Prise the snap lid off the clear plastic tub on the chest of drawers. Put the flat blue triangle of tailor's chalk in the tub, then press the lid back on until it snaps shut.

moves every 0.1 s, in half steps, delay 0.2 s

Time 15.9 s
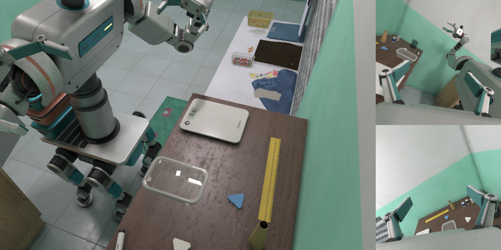C547 R442576342594507466466533412144e353643328 L491617478457507410415464538144e494687568

hold
R506510498503498501500 L498504494
R514526492505496502500 L497510486501498497500
R533554485509492507500 L497520469500496496500
R550584479514490510500 L494532451502494493500
R566606481518486513500 L494542434503492490500
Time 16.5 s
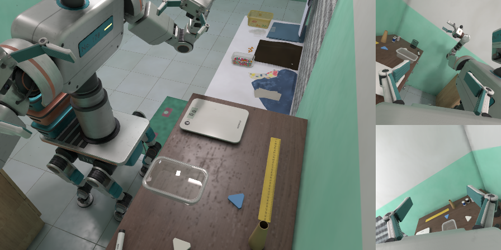C547 R444580341594509468467534412144e354647328 L491618476458508410414465537144e494687568

R573614489519486512500 L491550424505492490496
R579614500519484512500 L490554418504490488500e491518469
R585612510518484513500 L490554416504490488500e487520466
R591608519516484513500 L491556416504490488500e487520464
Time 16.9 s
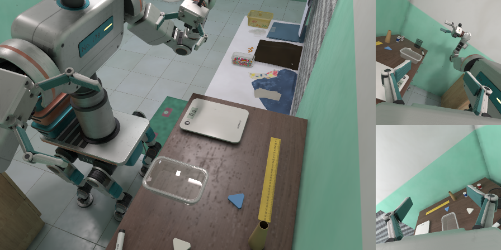C547 R454596339595518476471541413144e356656331 L490625466462511408411468533140e493689566

R594602527516484515500 L491556416504490488497
R596598534515484518500 L491556416504490488500
R599594541514484520500 L491556416504490488500
R593588548512484525500 L491554416504490488500
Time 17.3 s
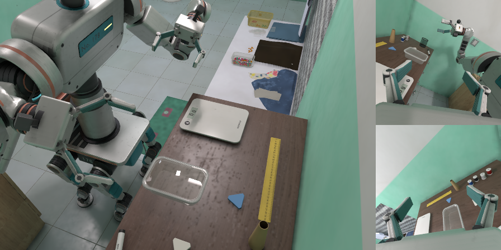C547 R472617343595529489476548416144e360663333 L488636449468516407407475527137e490692558

R584582553509486529500e542436469 L491554420504490488500
R568576555506486534500e552430467 L492552422504490488497
R547570557502488538500e569444474 L492552422505490490500
R526564557497488542500e578452481 L493552419505490490500
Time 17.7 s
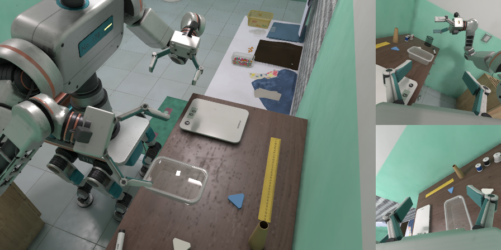C547 R487631352589545499475549416144e366654328 L486645435475520405404481522134e489694552

R505558552492490546500e582456486 L494554417504488488500
R490554547488492547494 L492554417504488488497
R478554538485494546500 L491556416504488488500
R473554531483494545500 L493554415504490488500e472514444
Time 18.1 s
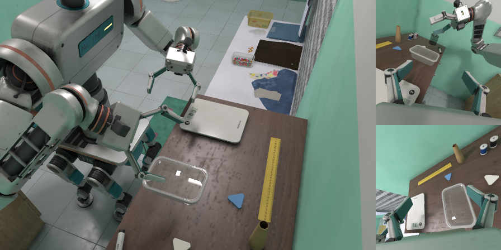C547 R490641360577564503470540414144e376648326 L485653423481524405402487516131e487696546

R466556524480494544500 L493556415504490488500e472514442
R463556516478492545500 L492554417504490488495e470512443
R460560509478494545500 L494552421504490488500
R462554502479494540500 L495544429502490489500
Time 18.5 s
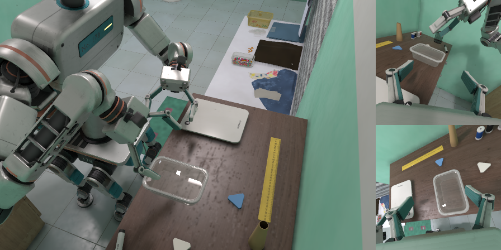C547 R485651365558582497464522409138e388641325 L484662408488527404401493511127e483698537

R468544499482496532500 L495534446503492490500
R477530496487496522500 L495522465
hold
R496506500498500505500 L500504494
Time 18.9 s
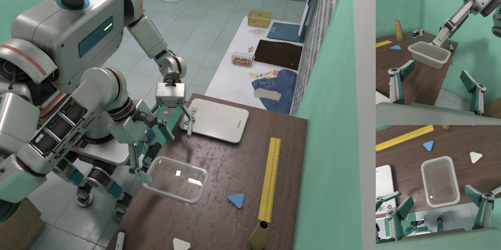C547 R479660365537592488464502407138e395635325 L483670396495529404400500505126e478700527

hold
hold
hold
R498510501502500506500
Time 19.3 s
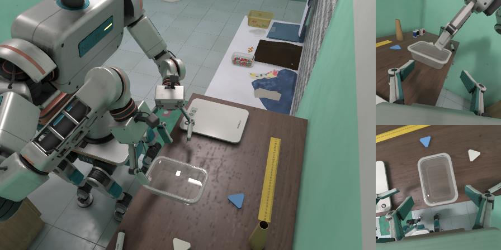C547 R478661365535593487465500407138e396635325 L483670396495529404400500505126e478700527

R498522501505500513500
R496540500509500524500
R496552500511500530494
R497554499510500526500
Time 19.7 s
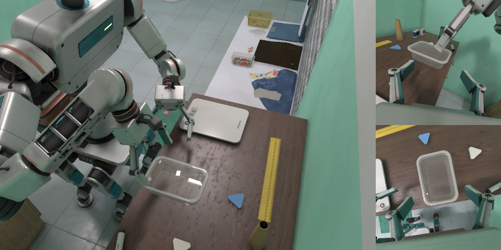C547 R478663365531594488464500407138e397635325 L483670396495529404400500505126e478700527

R500550500507500519500
R502538499
R502526499
hold
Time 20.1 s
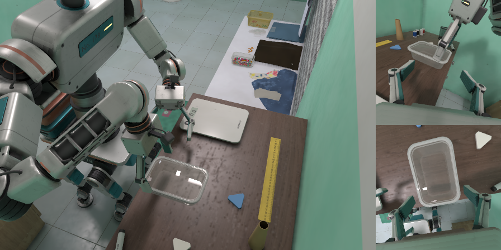C547 R478673365516598494465500406132e400637326 L483670396495529404400500505126e478700527

R502506499
hold
R500500500500500500476
hold
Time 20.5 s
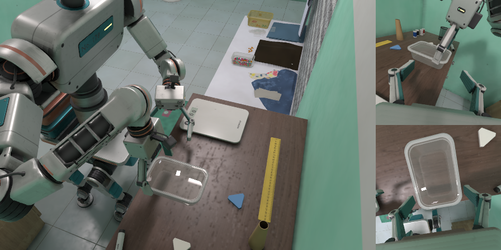C547 R478674365516598494465500406132e400638327 L483670396495529404400500505126e478700527

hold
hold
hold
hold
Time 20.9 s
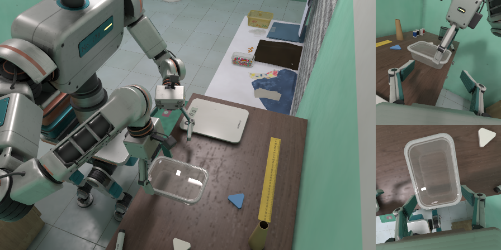C547 R478674365516598494465500406120e400638327 L483670396495529404400500505126e478700527

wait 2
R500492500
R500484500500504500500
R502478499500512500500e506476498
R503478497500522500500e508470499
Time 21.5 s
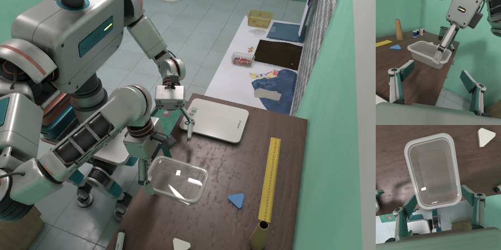C547 R478674365516598494464500407119e400638327 L483670396495529404400500505126e478700527

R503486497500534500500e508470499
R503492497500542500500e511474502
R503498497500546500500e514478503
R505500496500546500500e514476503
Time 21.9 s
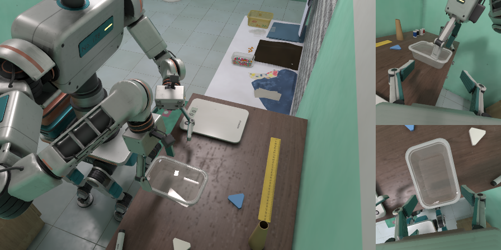C547 R478670365515599491448500414121e402632326 L483670396495529404400500505126e478700527

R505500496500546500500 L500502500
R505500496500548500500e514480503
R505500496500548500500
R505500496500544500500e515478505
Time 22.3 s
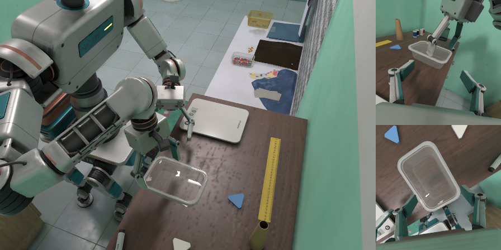C547 R479670364512599488429500429121e404630327 L483670396495529404400500505126e478700527

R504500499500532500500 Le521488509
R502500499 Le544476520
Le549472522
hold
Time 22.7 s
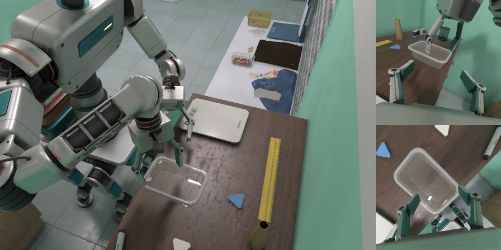C547 R480670364509599485414500449108e406627328 L483670396495529404400500505126e480698528

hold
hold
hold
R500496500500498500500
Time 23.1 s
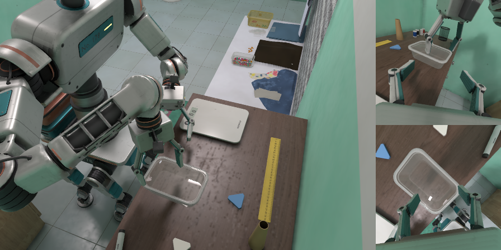C547 R480670364509599485414500449108e406627328 L483670396495529404400500505126e484696530

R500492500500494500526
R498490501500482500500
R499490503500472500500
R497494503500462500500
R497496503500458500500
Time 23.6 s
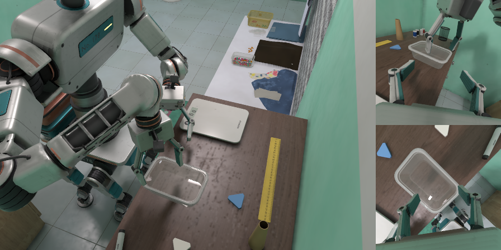C547 R480669364510599486417500444121e406626327 L483670396495529404400500505126e484696530

R496500501500456500500
R496500501500454500500
R497500503500454500500
R497500503500456500500
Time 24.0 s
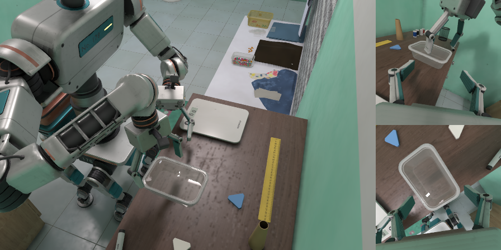C547 R479669364512599488431500428134e403625327 L483670396495529404400500505126e484696530

R497506503500462500500
R497512503500470500500
R499522503500480500500
R500528500
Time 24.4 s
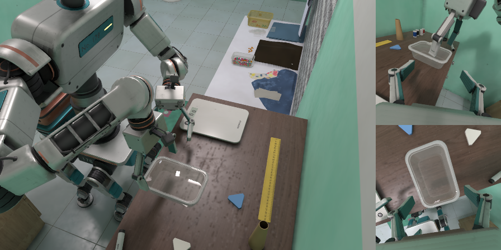C547 R479669365515598492452500412134e400625326 L483670396495529404400500505126e484696530

R500526500
R500520500
R500512500
hold
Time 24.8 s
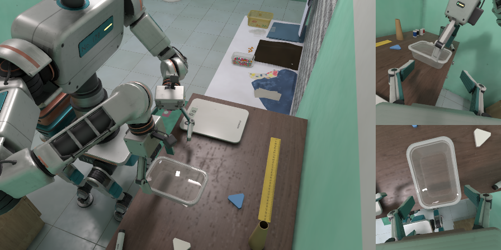C547 R479673365516599493460500408134e399628325 L483670396495529404400500505126e484696530

hold
R500500500500500500474
hold
hold
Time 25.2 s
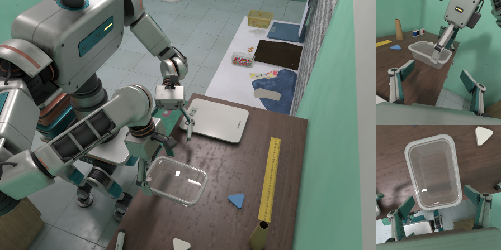C547 R479674365516598493460500408134e399628325 L483670396495529404400500505126e484696530

hold
hold
hold
hold
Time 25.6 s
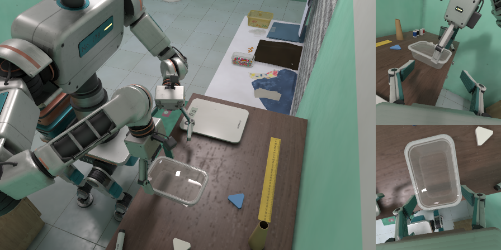C547 R479674365516599493460500408120e399628325 L483670396495529404400500505126e484696530

hold
R500492500
R500484500500504500500
R502478499500512500500
R501478497500522500500
R503484497500532500500
R503492497500538500500
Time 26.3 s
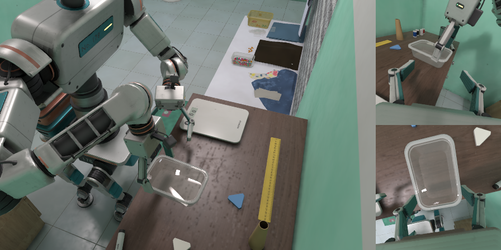C547 R479672365515599493458500409119e399627325 L483670396495529404400500505126e484696530

R503496497500544500500
R505500496500546500500
R502500495500546500500
R504500494500546500500
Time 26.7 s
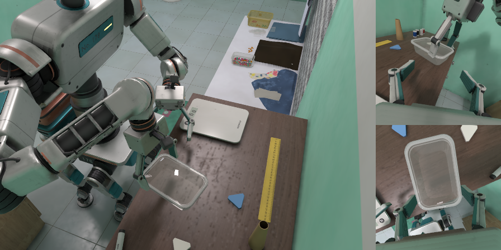C547 R479670364514599490440500420119e402626326 L483670396495529404400500505126e484696530

R503500497500544500500
R503500497500542500500
R503500497500530500500 Le520486507
Le541470517
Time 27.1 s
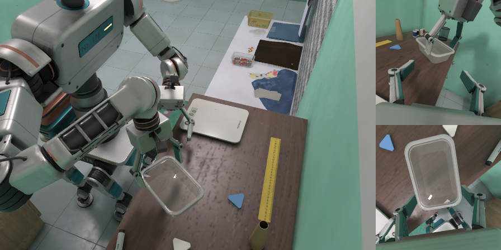C547 R480670363510599486418500442119e406626327 L483670396495529404400500505126e484696530

Le553458522
Le555452522
R500500500500510500500 L499504492e550454513
R502500499500524500500e508488503 L499508481e533466496
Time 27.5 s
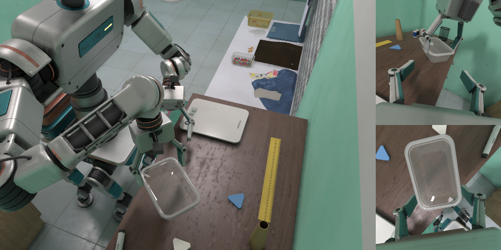C547 R480670363508599485413500451119e406626328 L483670396496529404400500505126e492690533

R503500497500538500500 L499516458e511482472
R503500497498544501500e513476506 L497524435e491494448
R502500495500546500500 L495532414
R502500495500546500500e513480506 L494534406
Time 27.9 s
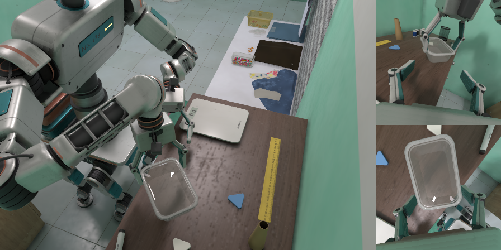C547 R480670363507599484408500461119e408625328 L483672393496529404400500505126e495686532

R503500497500536500500 L497528424e483490438
L497518454e502480467
Le520472490
R500500500500508500500 L500506483500500500496e520472490
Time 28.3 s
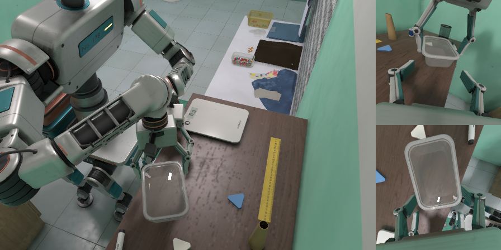C547 R481670362502599483401500486119e410622329 L482677378495529405400500505126e492685520

R501502497500518500500e503490503 L500516460e503478469
R503508497500526500500 L497524437e486484447
R503514497500522500500 L497524430e477488440
R500520500500514500500 L496520439e478488448
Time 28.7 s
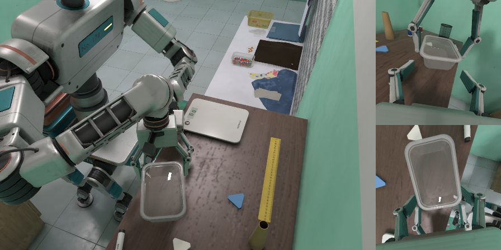C547 R481670362501599483400500493119e410622329 L482679373495529404400500505124e494680517

R500520500 L498514456e488486462
R500514500 L498508473e495486476
L499504487e499492487
L500502496e500496496
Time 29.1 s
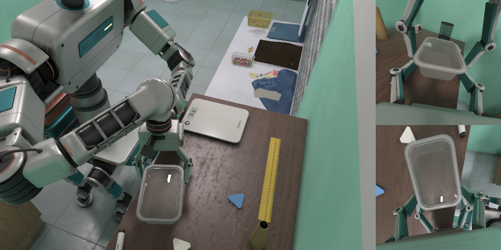C547 R481673362499599483400500504119e411623329 L481682362495529404400500505122e491677507

Le499500498
L500498500500498500470
hold
L500500500500500500500
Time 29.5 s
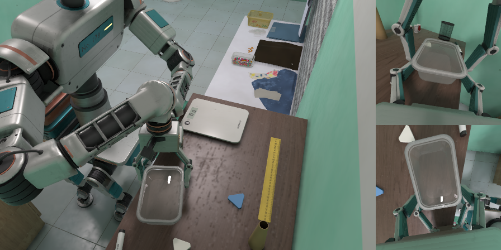C547 R481674362499599483400500504119e411623329 L481683361495529405400500505122e491677507

hold
hold
hold
hold
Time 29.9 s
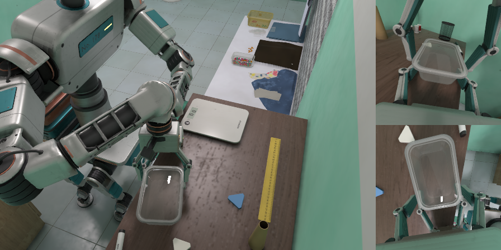C547 R481674362499599483400499504119e411623329 L481683361495529404400500505099e491677507

hold
R501496502 L497502499500500500494
R501490502
R501480502
R501470502 L499502498
R501462502
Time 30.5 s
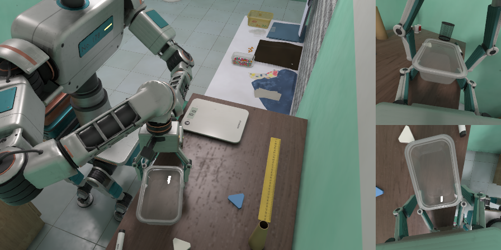C547 R481674362499598483400499504119e411623329 L481682361496529404400500505097e491677507

R503458501
R500468500
R500482500
R502490499
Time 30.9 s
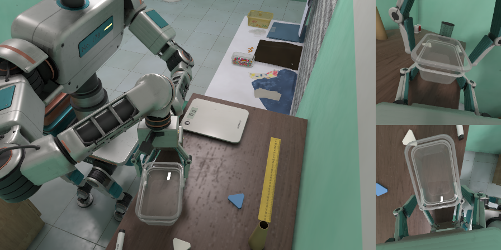C547 R481669362499599483400500504119e411620330 L481683361496529404400500505096e491677507

hold
hold
hold
L500502500500500500525
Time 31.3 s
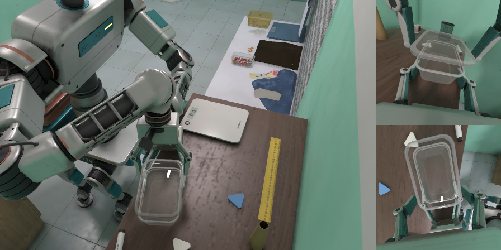C547 R481666362499599483400499504119e412618330 L481683361496529404400500505096e491677506

hold
hold
hold
hold
hold
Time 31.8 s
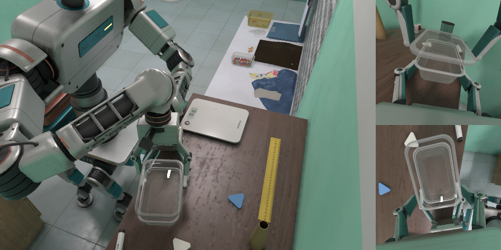C547 R481666362499599483400499504119e412618330 L481683361496529405400500505122e491677506

L501498502
L501494513
L502490527
L501484553
R503500501 L501476577
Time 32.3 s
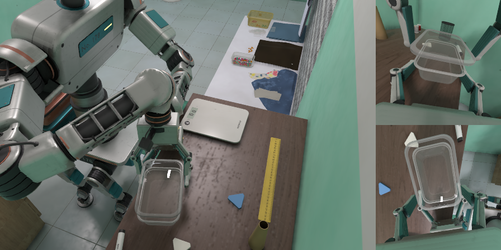C547 R481666362499599483400500504119e412618330 L481682362496529404400500505122e491678508

R515502505 L494466590504504500500e543494574
R532504511500498500500 L485456596508508499500e553476572
R562504522500496500500 L469446593513512499500e559454561
R589500531500492500500 L458442591515514499500e558440551
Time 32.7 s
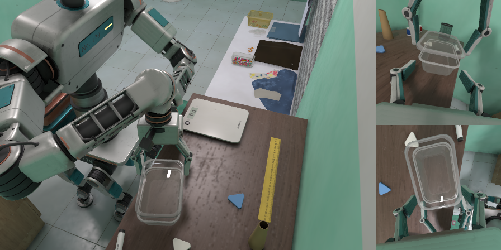C547 R482666362499599483400500504119e412618330 L481679373495530405400500505122e495679516

R602492545499490498500 L452438587516516498500e556430541
R605486556499490498500 L452440582518516497500
R592488572499490498500 L459452567516514498500
R579496585499492498500 L471464547513512499500
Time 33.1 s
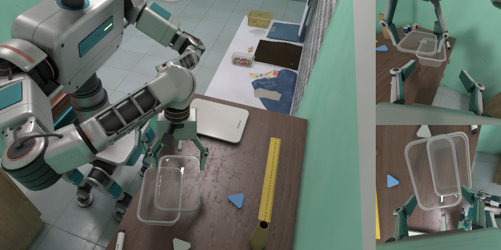C547 R495666367499599483400499500119e424617336 L475669388489537408401500511122e505671526

R562520590499492498500 L485480527
R546548583499492498500
R533574569 L497498503
R522588554501496497500e528548524
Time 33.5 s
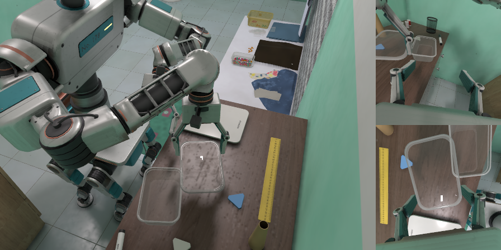C547 R509666380500598483400499495119e439615347 L470662398484544411402500518122e510662529

R513580534e516536513
R507566519e506528504
R501544508
R499526503500498500510
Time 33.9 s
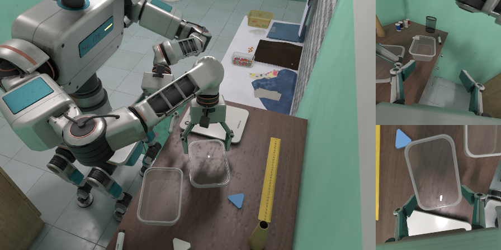C547 R514680390501598482400499493119e445624353 L470662398483544412402500519122e510662530

R500512500500498500509
hold
hold
L500500500
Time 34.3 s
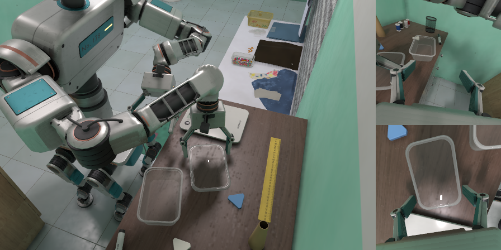C547 R514685391501598482400500492130e445625353 L469662398483544412402500519122e510662529

hold
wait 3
R501488497
R505476490497498499500
R513466472492488497500
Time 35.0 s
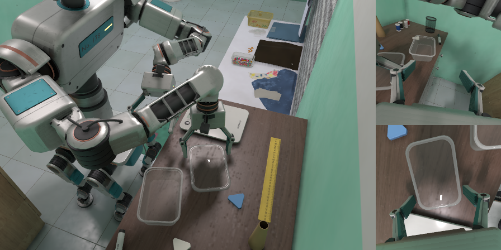C547 R514685391501598483400500492129e445625353 L469662398483544412402500519122e510662529

R522464451487480494488
R534470432483470494500
R542474418480464493460
R545480410477462491462
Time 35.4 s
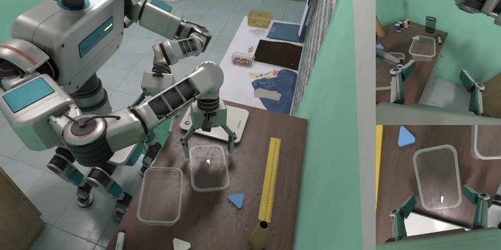C547 R517680386505597478401501484123e444620352 L469662398483544412402500519122e510662529

R545480406477462490460
R544482408477460490485
R546480408477460490500
R545480410477460490500
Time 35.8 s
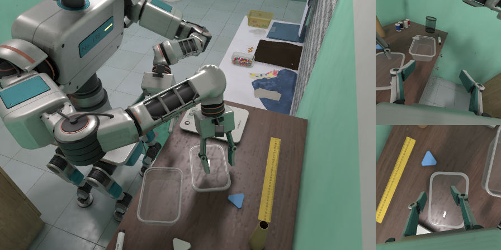C547 R523677372514594470406502465062e442617349 L469662398483544412402500519122e510662529

R542482413477464490500
R535486429479470491500
R525490448485478493500
R515494471
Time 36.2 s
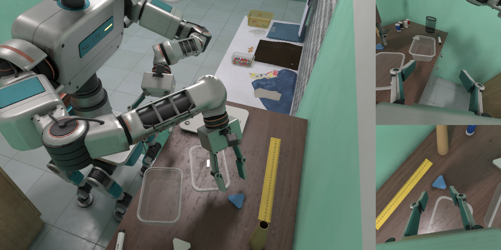C547 R531673357527588462417501444063e437617345 L469662398483544412402500519122e510662529

R506498487497494497500
R501500497
hold
hold
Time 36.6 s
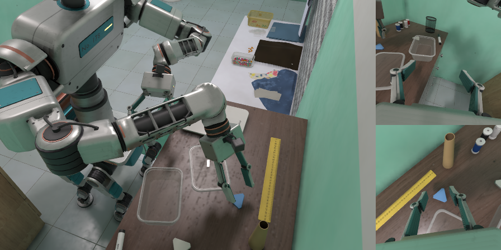C547 R534672350534585459423500436063e435617343 L469662398483544412402500519122e510662529

R502508499
R502518499
R503532501
R503542501
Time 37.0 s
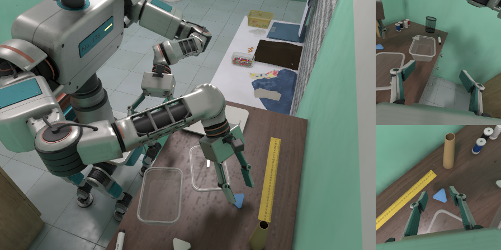C547 R534673350534585459423500436063e435618343 L469662398483544412402500519122e510662529

R503544501
R502540499
R502528499500498500500
R500518500
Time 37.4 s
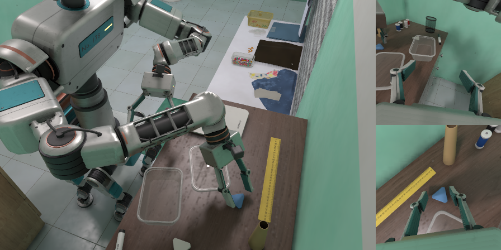C547 R535679350534585459423500436063e435621343 L469662398483544412402500519122e510662529

Re498496501
hold
hold
R500502500500500500478
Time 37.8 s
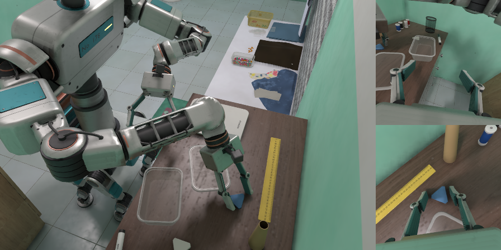C547 R535682350534585460424500435063e435623343 L469662398483544412402500519122e510662529

hold
hold
hold
hold
